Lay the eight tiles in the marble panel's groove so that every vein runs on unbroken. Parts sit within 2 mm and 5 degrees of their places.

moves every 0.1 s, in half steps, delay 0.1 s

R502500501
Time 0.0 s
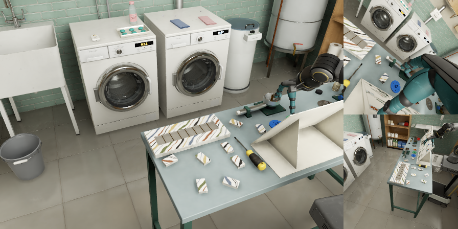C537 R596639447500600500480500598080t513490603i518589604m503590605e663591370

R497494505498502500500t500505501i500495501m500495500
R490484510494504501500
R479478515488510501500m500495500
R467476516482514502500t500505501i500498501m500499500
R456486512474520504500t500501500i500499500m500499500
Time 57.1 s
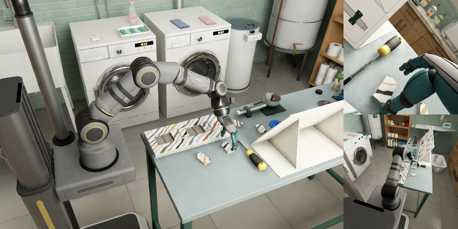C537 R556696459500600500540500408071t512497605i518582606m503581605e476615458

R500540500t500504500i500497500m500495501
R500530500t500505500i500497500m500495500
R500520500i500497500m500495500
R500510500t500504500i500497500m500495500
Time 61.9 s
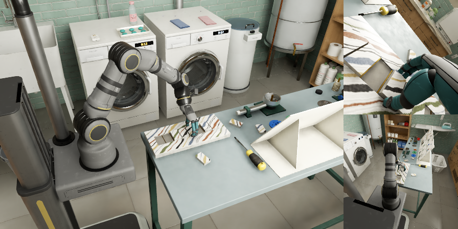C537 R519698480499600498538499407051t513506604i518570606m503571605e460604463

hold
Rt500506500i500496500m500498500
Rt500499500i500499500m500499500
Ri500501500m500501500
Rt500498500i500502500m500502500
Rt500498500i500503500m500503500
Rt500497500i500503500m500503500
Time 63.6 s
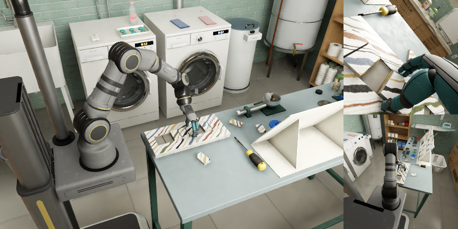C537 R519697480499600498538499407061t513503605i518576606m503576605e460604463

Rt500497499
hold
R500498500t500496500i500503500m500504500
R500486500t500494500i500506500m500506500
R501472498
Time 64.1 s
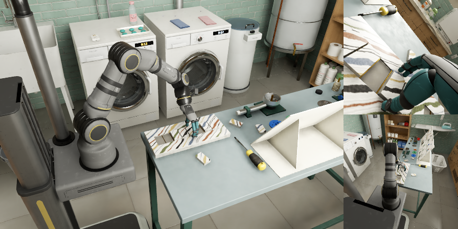C537 R519697480499600498538499407065t512501604i518578606m503578605e460604463

R504460489500498500500
R507456476500494500500
R512466456500490500500
R518480436502488500500
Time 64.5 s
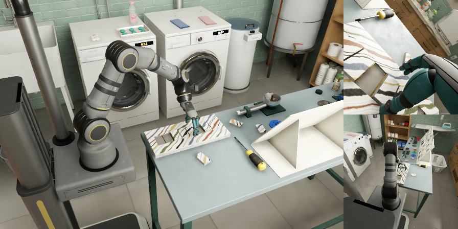C537 R520692479499600498539499408075t512495604i518584606m503583605e458602461

R524492416502484500500
R526498402502480500500
R528498391502478500500
R528500389502478500500
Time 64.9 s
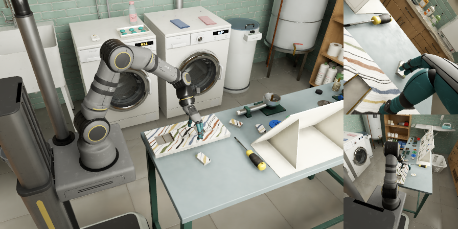C537 R523690467499600499547499411075t512495604i518584606m503583605e455598455

R528500397502480500500
R524502410500482500500
R519512430500484498500
R515524447
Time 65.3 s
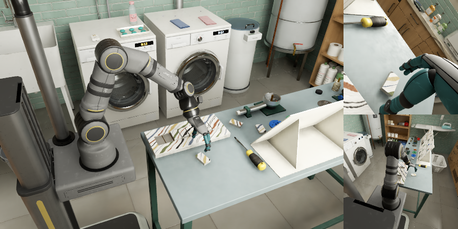C537 R527690451499600500557500418075t512495604i518584606m503583605e452596449

R509528469500494500500
R505524485
R501516494
hold
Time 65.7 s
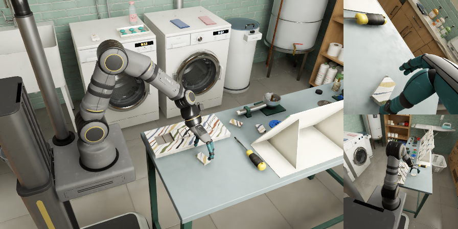C537 R529694444500600500560500420075t512495604i518584606m503583605e453596448

hold
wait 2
R502500500
R502502500t500503500i500499500m500497500
R502514500t500505500i500496500m500495500
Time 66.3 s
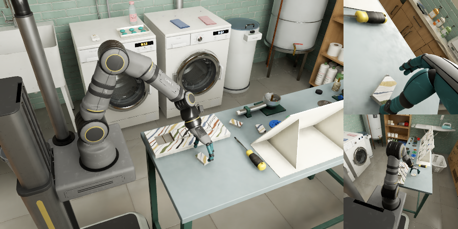C537 R529695444500600500560500420075t512495604i518584606m503583605e454596448

R502530500t500505500
R502538500t500505500i500497499m500495500
R502538500t500505500i500497499m500495500
R500530500t500505500i500497500m500495500
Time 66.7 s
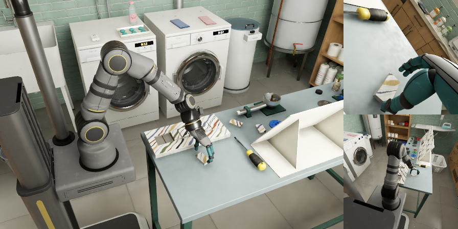C537 R529698444499600500560500420065t513501604i518579606m503578605e456597449

R500520500t500505500i500495500m500495500
Rt500505500i500494500m500495500
Rt500505500m500495500
Rt500499500i500495500m501500500
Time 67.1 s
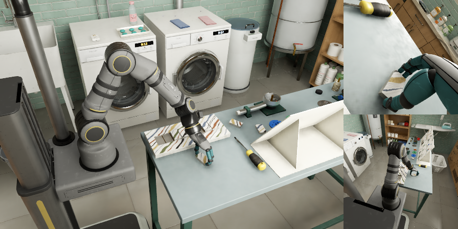C537 R529702444499600500560500420055t513506604i518574605m503572605e458599450

Rt500499500i500494500
Rt500503500i500498500m500499500
Rt501510500i500497500m500497500
Rt501514499i500495500m500495499
hold
Ri499493500m500495499
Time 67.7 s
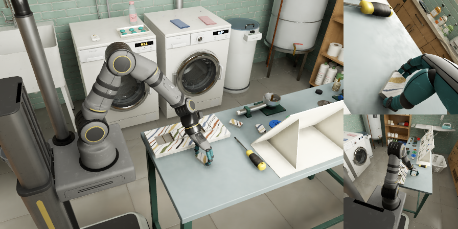C537 R529702444500600500560500420052t513507604i518571605m504572605e459599450

Ri499492500
R502492500
R500478500
R498458500502492500500
R493442504500482500500
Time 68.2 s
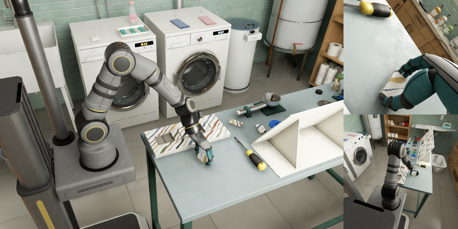C537 R529701444500600500560500420051t513507604i517571605m504571605e458599450

R484434510500462500500
R475434518500442500500
R465448527500418500500
R458468532500398500500
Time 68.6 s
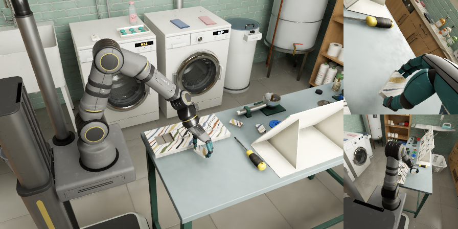C537 R527692445500600500573500432051t513507604i517571606m504571605e448594446

R455486535500394500500
R460494530500406500500
R467498524500422500500
R474498520500432500500t499512500
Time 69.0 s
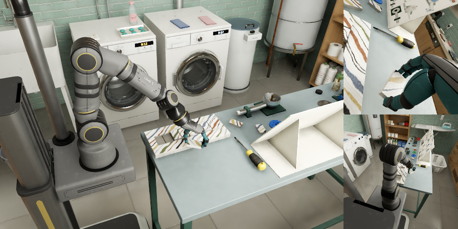C537 R520688451500600500598500481051t513507604i517571606m504571605e435591440

R478498519500438500500
R480498519500440498500e489504445
R477500518500440500500e496508429
R476502520500440500500
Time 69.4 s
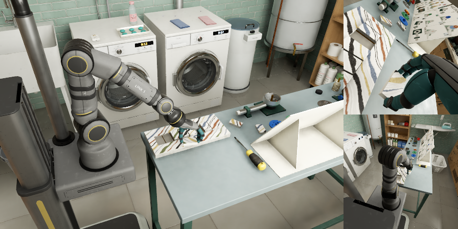C537 R516687454500600499599500517051t512507605i517571606m504571605e431591435

R474504520500438502500
R467502526500422502500
R458502532500402502500
R451502536500384502500
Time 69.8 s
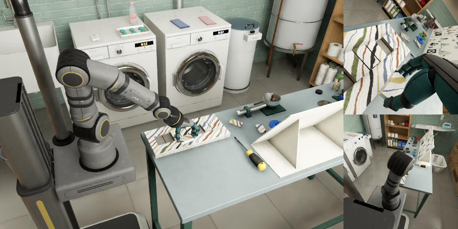C537 R512687457501600499587500550051t512507605i517571606m504571605e432593420

R447504539500376502500
R447504539500372502500
R447502539500372500500t502512499
R453506536500382500500
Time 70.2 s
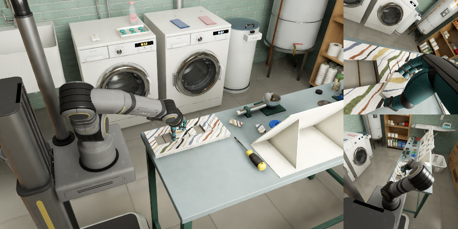C537 R503687464500600500538500592051t512507605i517571606m504571605e439605398

R458510530500396500500
R469520524500418500500
R475530518500440500500
R486530511500464500500
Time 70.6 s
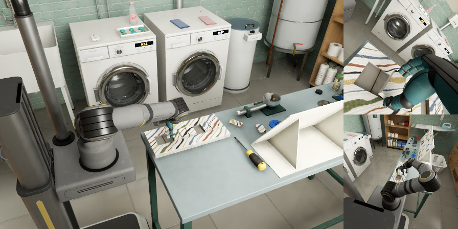C537 R496689469501600500478500598051t513507605i517571606m504571605e453616392

R493526506
hold
hold
hold
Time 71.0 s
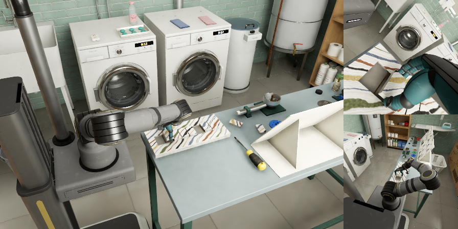C537 R494694471501600500463500593051t513507605i517571606m504571605e458620392

hold
hold
Rt499512499i500493499
R502500501
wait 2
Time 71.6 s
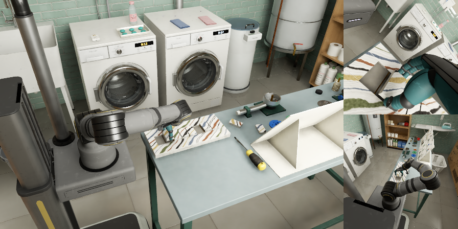C537 R494694471501600500463500593051t512507604i518571605m504571605e458620392

hold
R500506502493500506500
R500512502490502509500
R501514504490502509500
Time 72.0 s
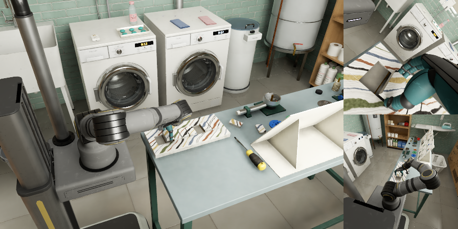C537 R494694471499600499463501593051t511507604i518571605m504571605e459620393

R500514502t502512499i500493500
R500512500
R500508500
R502504501
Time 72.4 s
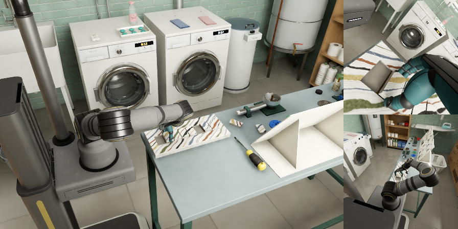C537 R494697471496600495464503593051t512507604i518571605m504571605e461619395

R503502503
R500502502505500497500
R500502500511500493500
R500502498511500493500
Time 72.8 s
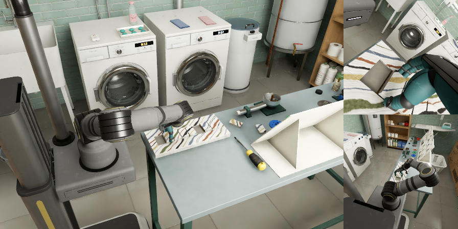C537 R494697471497600497464502593051t513507604i518571605m504571605e462620395

hold
hold
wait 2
Rt500506500i500497500m500498500
Rt500501500i500499500m500499500
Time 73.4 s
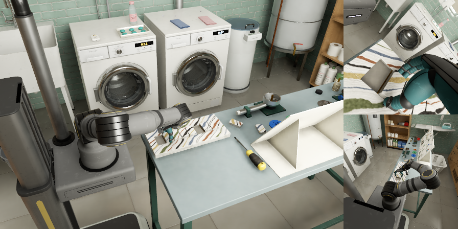C537 R494698471500600501464499593052t513506604i518571605m504571605e460621393

Rt500499500i500501500m500501500
Rt500498500i500502500m500502500
Rt500498500i500503500m500503500
Rt500498500i500503500m500503500
Rt500496500i500505500m500505500
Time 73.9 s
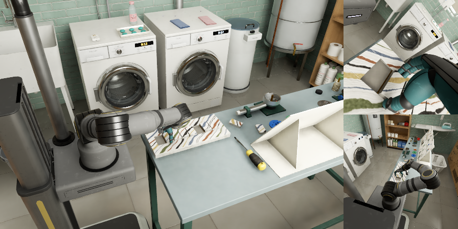C537 R494698471500600501464499593057t513504604i518573605m504574605e460621393

Rt500497500
hold
hold
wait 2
R500484500t500495500i500505500m500505500
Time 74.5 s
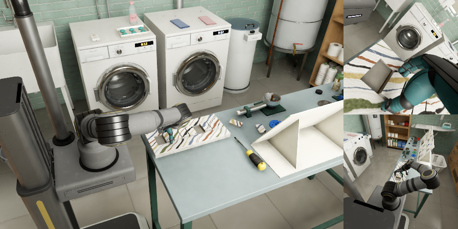C537 R494698471500600500464499593064t513501604i518578605m504578605e460621393

R500468500500502500500t500494500i500506500m500506500
R504448501500512500500
R509440504500526500500
R518448506500548500500
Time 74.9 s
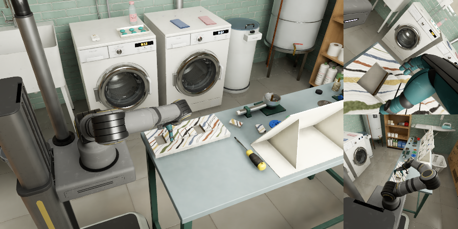C537 R495692471500600501467499594075t512495604i518584605m503583605e458619393

R525464509500568500500
R532480513500590500500
R539490516500606500500
R543496517500618500500
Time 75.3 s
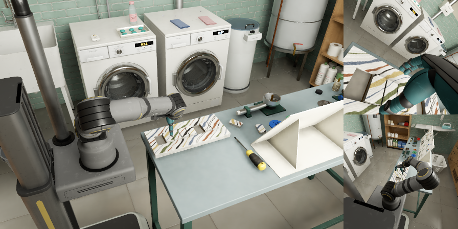C537 R499686473500600500506500600076t512495604i518584605m504584605e450612395

R544500514500620500500
R542502513500612498500
R536502512501600498500
R527504510501578498500
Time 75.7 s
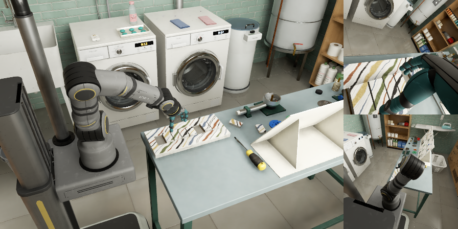C537 R505685475500600499565501576076t512495604i518584605m504584605e439597412

R520506508502556500500
R511506504500534502500
hold
R502502501500506500500
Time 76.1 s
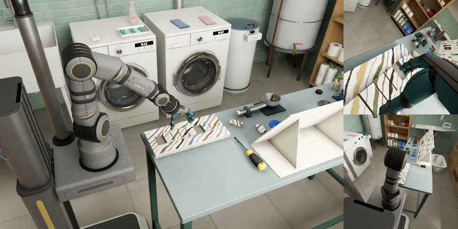C537 R508686476500600500585500553076t512495604i518584605m504584605e433591430

R502500500
R502500500
hold
B499502497
B497508490
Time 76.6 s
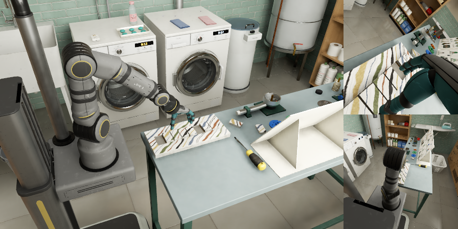C537 R508686477500600500586500551076t512495604i518584605m504584605e433591431

B495517479
B492527467
B490535456
B488542447
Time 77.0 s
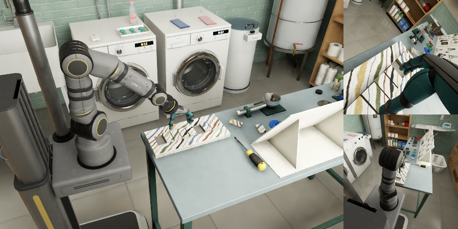C537 R507686476500600500589500546076t512495604i518584605m504584605e429591436

B486548439
B484554433
B484559427
B484562424
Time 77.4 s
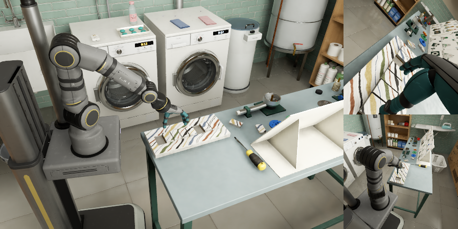C537 R501686477500600500595500530076t512495604i518584605m504584605e417591451

B484563422
B483562422
B483561423
B484558427
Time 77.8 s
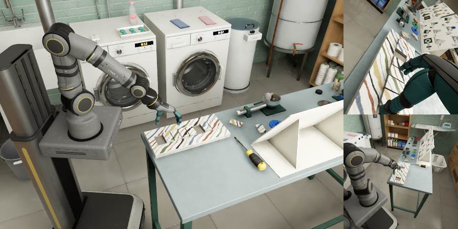C537 R493686479500600500600500507076t512495604i518584605m504584605e406591473

B486554433
B487548440
B488542448
B490534457
